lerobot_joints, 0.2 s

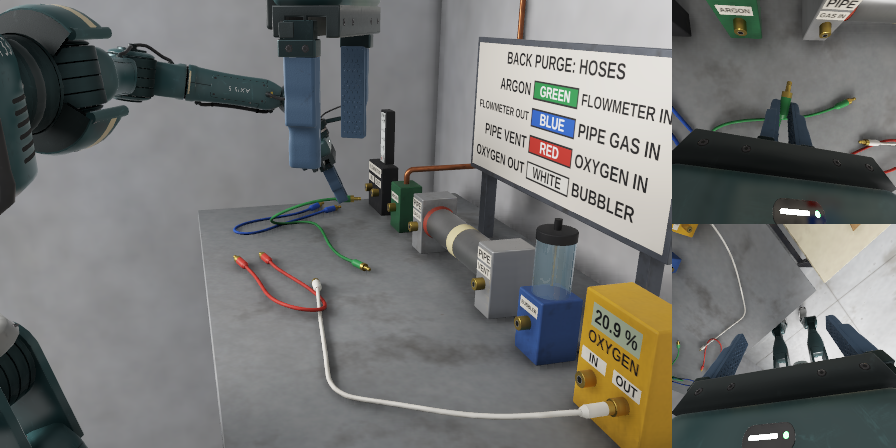R joints 118 8 -96 69 -63 98 -119, 482 -2 1202, 0 0 -100, 0 -100 0, 110. L joints 98 114 -107 82 -83 56 -17, 272 714 951, 41 11 -91, 29 -96 2, 13. Torso joints 438. Base. Camera 630 -464 1288, -28 91 -31, 95 30 0
{"right_j1.pos": 118.3, "right_j2.pos": 7.9, "right_j3.pos": -96.1, "right_j4.pos": 68.6, "right_j5.pos": -63.2, "right_j6.pos": 98.2, "right_j7.pos": -118.9, "right_grip.pos": 100, "left_j1.pos": 97.8, "left_j2.pos": 113.5, "left_j3.pos": -107.0, "left_j4.pos": 81.6, "left_j5.pos": -83.3, "left_j6.pos": 56.1, "left_j7.pos": -17.3, "left_grip.pos": 11, "t1.pos": 438.2, "forward.pos": 0.0, "left.pos": 0.0, "turn_left.pos": 0.0}

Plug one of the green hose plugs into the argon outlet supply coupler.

{"right_j1.pos": 118.3, "right_j2.pos": 7.9, "right_j3.pos": -96.1, "right_j4.pos": 68.3, "right_j5.pos": -63.1, "right_j6.pos": 98.4, "right_j7.pos": -119.0, "right_grip.pos": 100, "left_j1.pos": 97.6, "left_j2.pos": 108.5, "left_j3.pos": -108.7, "left_j4.pos": 70.2, "left_j5.pos": -80.8, "left_j6.pos": 54.4, "left_j7.pos": -16.6, "left_grip.pos": 0, "t1.pos": 436.4, "forward.pos": 0.3, "left.pos": -0.1, "turn_left.pos": 0.0}
